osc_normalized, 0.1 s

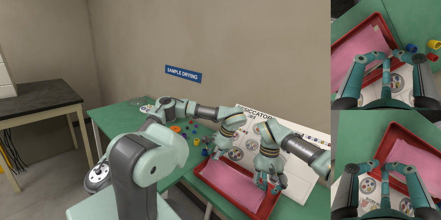R 533 -75 89, 0 -19 -98, 0 98 -19, 13, tips 0 -26 146, 8 2 142, -8 2 142. L 526 148 90, 0 19 -98, -1 98 19, 12, tips 0 26 147, 11 -3 143, -5 -1 141. Base. Camera -49 -142 616, 59 68 -44, 76 -65 3

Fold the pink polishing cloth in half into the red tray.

[0.024, -0.001, -0.018, 0.000, 0.000, 0.000, 1.00, 0.000, 0.000, 0.000, 0.000, 0.000, 0.000, 0.000, 0.000, 0.000, 0.025, 0.003, -0.019, 0.000, 0.000, 0.000, 1.00, 0.000, 0.000, 0.000, 0.000, 0.000, 0.000, 0.000, 0.000, 0.000, 0.000, 0.000, 0.000]
